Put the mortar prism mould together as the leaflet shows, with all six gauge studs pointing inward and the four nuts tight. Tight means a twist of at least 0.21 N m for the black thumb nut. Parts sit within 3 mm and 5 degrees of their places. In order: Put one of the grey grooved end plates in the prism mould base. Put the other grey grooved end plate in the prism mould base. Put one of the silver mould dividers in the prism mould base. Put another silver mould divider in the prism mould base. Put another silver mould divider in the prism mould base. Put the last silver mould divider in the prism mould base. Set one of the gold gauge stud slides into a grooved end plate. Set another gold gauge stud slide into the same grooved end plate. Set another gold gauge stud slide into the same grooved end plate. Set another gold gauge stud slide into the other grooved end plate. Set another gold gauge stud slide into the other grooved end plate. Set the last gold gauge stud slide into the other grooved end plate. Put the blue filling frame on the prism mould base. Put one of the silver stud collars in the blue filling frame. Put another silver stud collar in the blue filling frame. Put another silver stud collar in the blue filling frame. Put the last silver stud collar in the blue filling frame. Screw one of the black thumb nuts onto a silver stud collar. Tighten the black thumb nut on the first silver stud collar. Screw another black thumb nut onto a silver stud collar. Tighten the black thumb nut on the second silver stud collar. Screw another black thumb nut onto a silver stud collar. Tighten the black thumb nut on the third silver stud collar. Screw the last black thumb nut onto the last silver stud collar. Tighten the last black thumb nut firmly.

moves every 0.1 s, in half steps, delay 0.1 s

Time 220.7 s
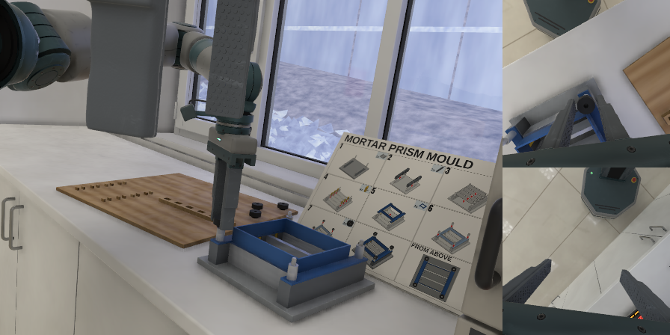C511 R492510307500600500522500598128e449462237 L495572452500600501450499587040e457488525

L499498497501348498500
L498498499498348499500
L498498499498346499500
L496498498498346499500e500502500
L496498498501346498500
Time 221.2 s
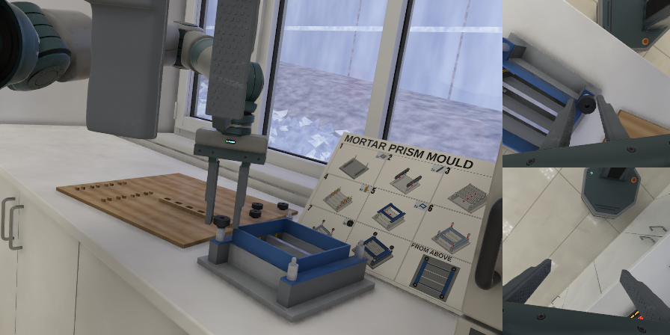C511 R492510307500600500522500598128e449462237 L496572452500600501400500500040e457488525

L496498498501346498500
L498498499501346498500
L498498499500346500500e503504499
L498496499498348499500
L497498501498348499500
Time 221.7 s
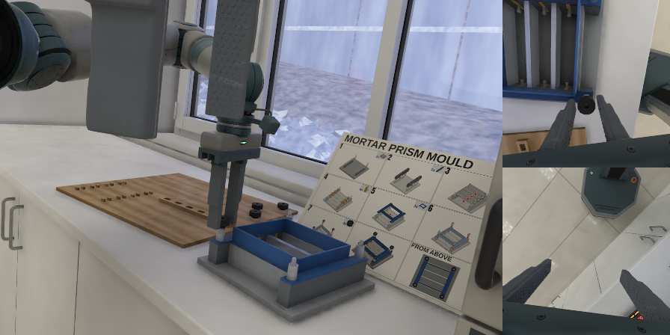C511 R492510307500600500522500598128e449462237 L496572452500600501452500412040e457488525

L496498500501348498500
L496498498501346498500
L496498498500346500500e503496497
L499498497500346500500
L498498499500360500500
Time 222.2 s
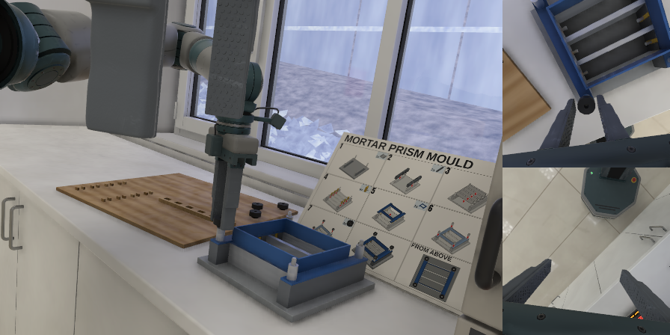C511 R492510307500600500522500598128e449462237 L496572452500600500552500415040e456488526

L498498499500404500500
L496496498500448500500
hold
hold
L498498499
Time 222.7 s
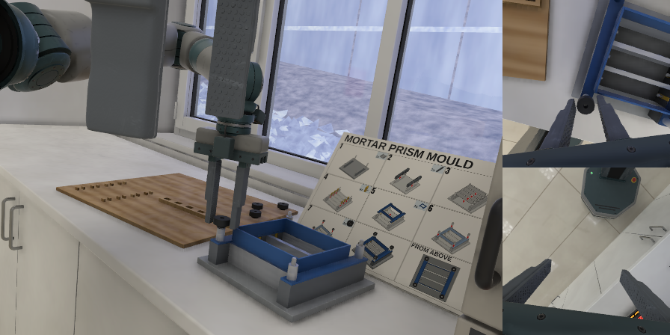C511 R492510307500600500522500598128e449462237 L496572452500600500593500463040e456488526

L498498499501500498460
hold
hold
hold
L498498499500502500500
L498498499500534500500e502504501
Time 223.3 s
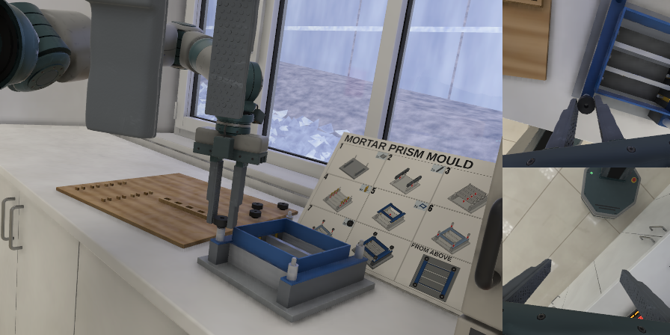C511 R492510307500600500522500598128e449462237 L495572452500600500593500463031e456488526

L498498499500580500500
L498498499500622500500
L498498499500644500500
L498498499500650500500e506498496
L498498499502652501500
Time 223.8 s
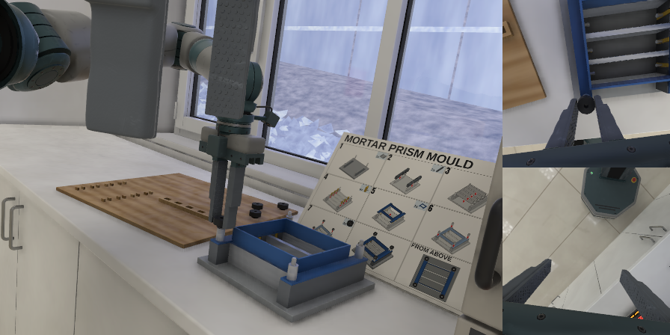C511 R492510307500600500522500598128e449462237 L496572452500600500561500421031e456488526

L498498499502654501500
L498498499502654501500e508500497
L498498499502654501500
L498498499502654501500
L498498499502654501500
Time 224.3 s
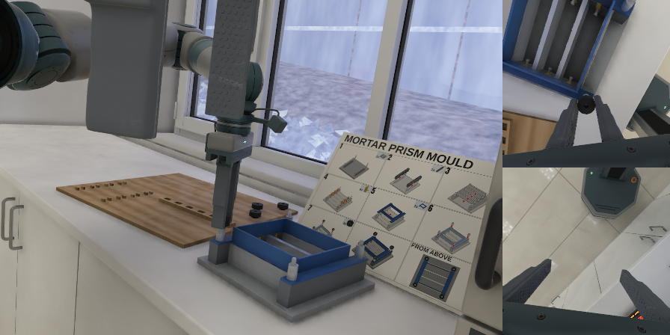C511 R492510307500600500522500598128e449462237 L496572452500600500462500408031e457489526

L498498499501654498500
L498498499501654498500
L498498499501654498500e500500500
L497498501502654501500
L498498499502654501500
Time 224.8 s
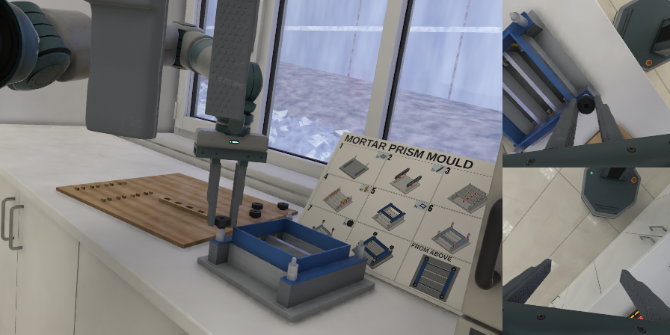C511 R492510307500600500522500598128e449462237 L495572452500600501401500489031e457488525

L498498499503654499500e505502498
L500498500500654500500
L500498500500654500500
L500498500500654500500
L500498500502654501500
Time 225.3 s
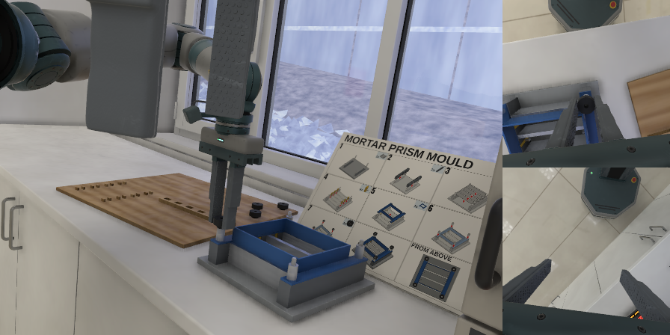C511 R492510307500600500522500598128e449462237 L495572452501600500442500581031e456489526

L500498500502654501500
L500498500502652501500e504502500
L500498500501636498500
L500498500501610498510
L500498500501574498500
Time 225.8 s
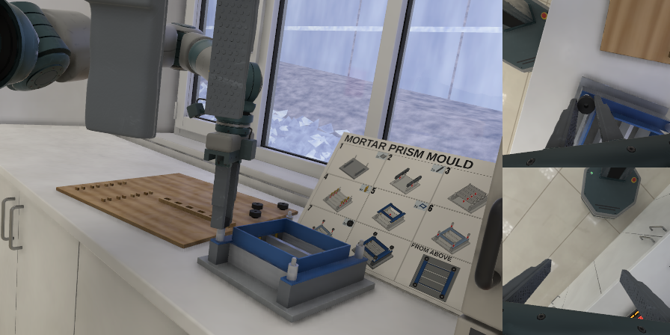C511 R492510307500600500522500598128e449462237 L495572452500600500541500591030e456489526

hold
L496498498500488500500
L496498498500430500500
L496498498500384500500
L496498498500358500500
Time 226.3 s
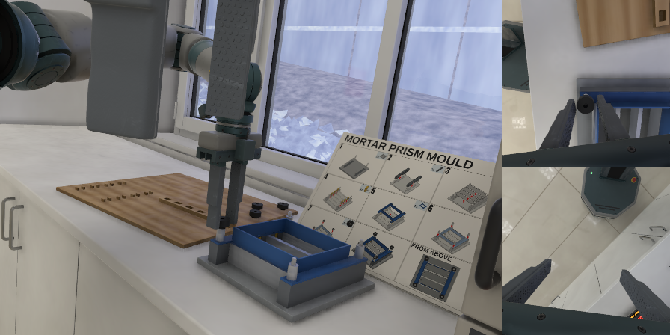C511 R492510307500600500522500598128e449462237 L496572452501600500558500581040e456489526

L496498498500350500500
L498498499500346500500e505500498
L498498499501346498500
L498498499501346498500
L496498498499346497500
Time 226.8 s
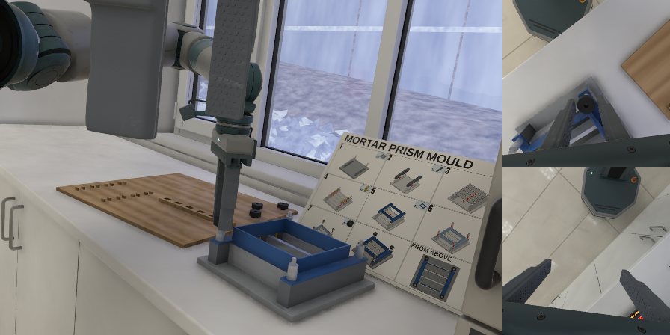C511 R492510307500600500522500598128e449462237 L496572452501600501462500592040e457489525

L496498498498348499500
L496498498498348499500e503502499
L498498499498348499500
L498498499500346500500
L498498499500346500500
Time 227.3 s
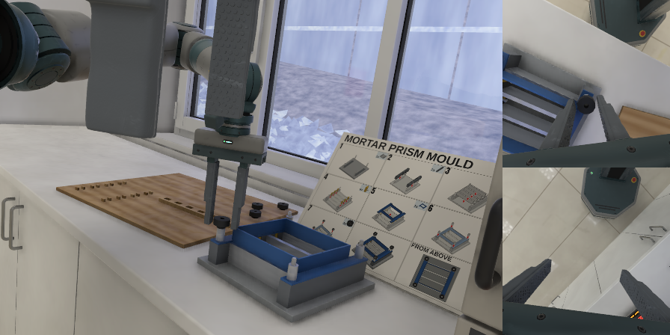C511 R492510307500600500522500598128e449462237 L496572452500600501401500513040e457488525

L496498498500346500500e506498496
L496498498499346497500
L496498498499346497500
L496498498501346498500
L498496499500348500500e503498499
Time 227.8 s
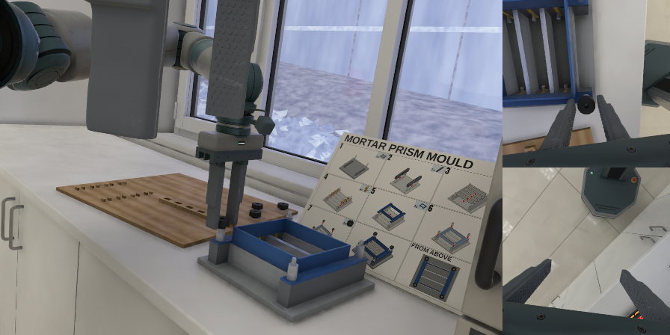C511 R492510307500600500522500598128e449462237 L496572452500600501441501419040e457489525

L498496499500348500500
L498496499498348499500
L496498498501346498500
L496498498501346498500e505500498
L496498498500346500500
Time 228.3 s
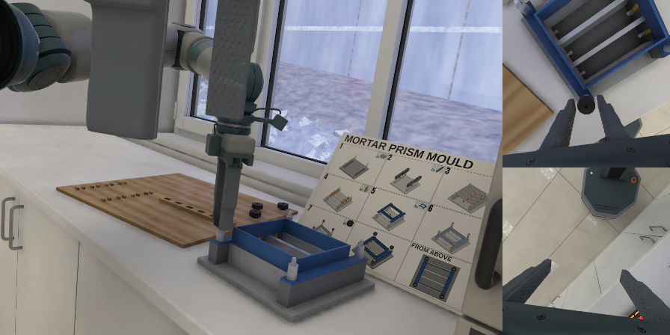C511 R492510307500600500522500598128e449462237 L496572452500600500541500409040e456489526

L498498499500376500500
L498498499500422500500
hold
hold
hold
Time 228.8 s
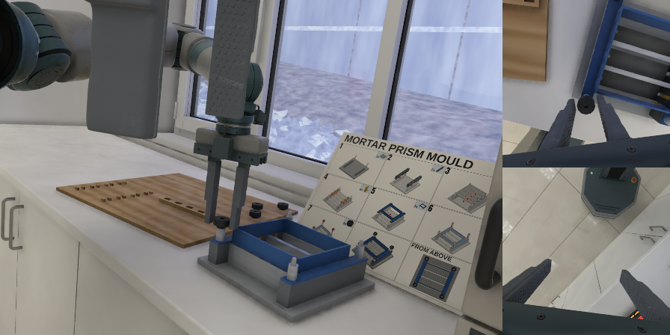C511 R492510307500600500522500598128e449462237 L496572452500600500592500462040e456489526

hold
L498498499500500500460
hold
hold
hold
L498498499501510498500
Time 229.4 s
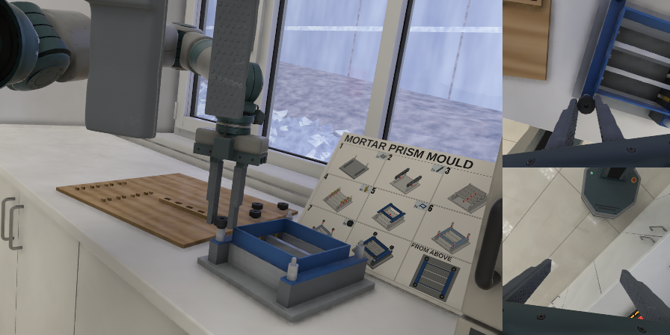C511 R492510307500600500522500598128e449462237 L495572452500600500593500463031e457489526

L498498499500552500500
L498498499500598500500
L498498499500632500500e503500499
L498498499500646500500
L498498499500652500500
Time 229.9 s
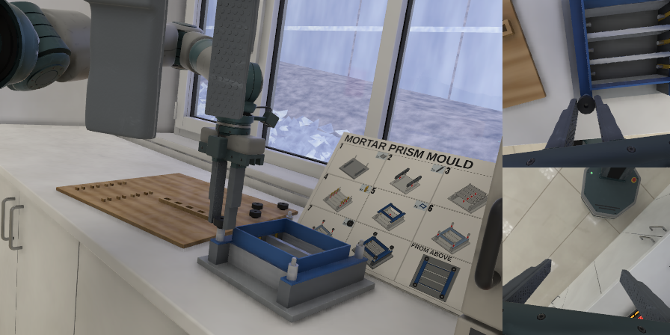C511 R492510307500600500522500598128e449462237 L495572452500600500563500422031e457488525

L498498499500654500500
L496498498500654500500e503498499
L496498498500654500500
L496498498500654500500
L496498498502654501500e504496500
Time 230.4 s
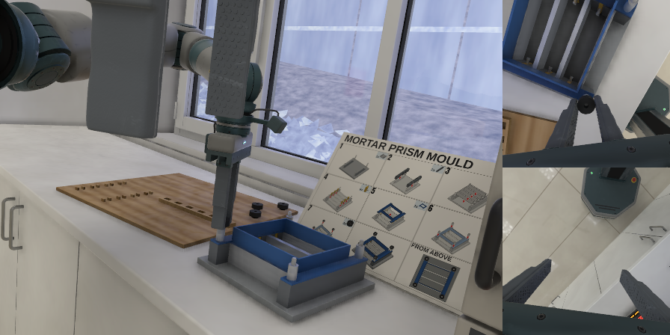C511 R492510307500600500522500598128e449462237 L496572452500600500463500407031e456489526

L498498499502654501500
L498498499502654501500
L498498499503654499500
L498498499503654499500e505502498
L498498499503654499500
